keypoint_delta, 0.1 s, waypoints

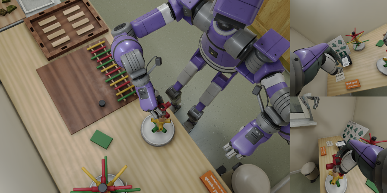R 124 969 377, 53 85 -1, -2 -1 -100, 27, tips 15 25 124, 24 66 125, 7 67 125, -10 42 56. L 319 817 197, 0 100 0, 72 0 70, 14, tips 15 -32 124, 23 -61 125, 6 -61 125, -10 -40 66. Base. Camera 1266, 6 92 40, 100 -6 0

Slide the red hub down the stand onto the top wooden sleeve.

R508507496500498490503498518t503525491i497487496m499487495r500499501 L500501500503499503497499497t500500500i500500500m500500500r500500500 B500500500
